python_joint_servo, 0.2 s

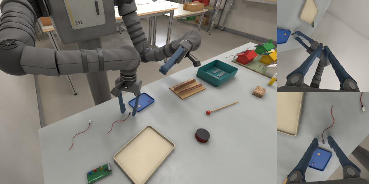R joints 77 16 -95 92 -142 106 96, 513 -23 834, 8 -11 -99, -78 -63 0, 36. L joints 20 8 14 104 -135 115 19, 545 138 1014, 29 -94 -17, 40 -5 91, 3. Camera 897 -220 1327, -63 41 -66, 55 83 -1
right.servo_j([1.345, 0.276, -1.653, 1.604, -2.482, 1.844, 1.668])
right.gripper.move(0.036)
left.servo_j([0.358, 0.136, 0.250, 1.820, -2.359, 2.010, 0.339])
left.gripper.move(0.003)

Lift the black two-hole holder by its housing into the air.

right.servo_j([1.315, 0.273, -1.662, 1.586, -2.498, 1.816, 1.676])
right.gripper.move(0.013)
left.gripper.move(0.000)
